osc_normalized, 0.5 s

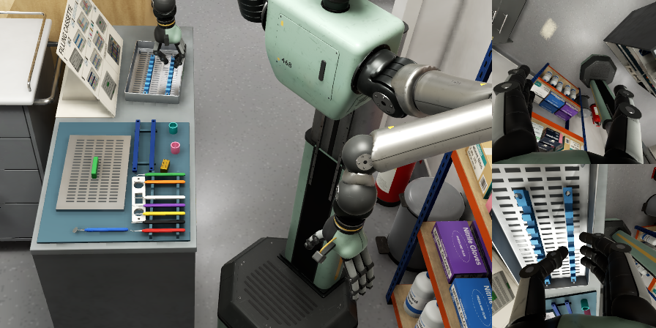R 52 -646 77, -5 7 -100, -74 66 8, 18, tips 0 -18 145, 23 17 146, 0 17 146, -23 17 147. L 422 397 351, 0 0 -100, 0 -100 0, 126, tips 0 76 145, 23 -74 147, 0 -74 147, -23 -74 147. Base. Camera 1143 795 1487, -50 -47 -73, -74 67 6

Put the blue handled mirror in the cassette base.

[0.001, 0.002, 0.002, 0.000, 0.000, 0.000, -1.00, 0.000, -0.335, 0.007, 0.000, 0.481, -0.073, 0.000, 0.360, 0.001, 0.000, 0.485, -0.071, 0.000, 0.000, 0.000, 0.000, 0.000, 0.000, -1.00, 0.000, 0.000, 0.000, 0.000, 0.000, 0.000, 0.000, 0.000, 0.000, 0.000, 0.000, 0.000, 0.000, 0.000, 0.000]
